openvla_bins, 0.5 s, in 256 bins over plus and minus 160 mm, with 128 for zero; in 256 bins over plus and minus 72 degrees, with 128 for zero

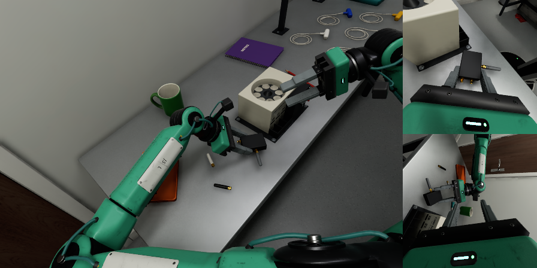R 203 -91 541, -87 39 31, -47 -42 -78, 52. L 132 28 706, 81 29 51, 11 78 -62, 49. Camera 616, -13 -61 -78

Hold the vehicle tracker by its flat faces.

129 129 129 127 128 128 121 119 81 56 135 142 114 91
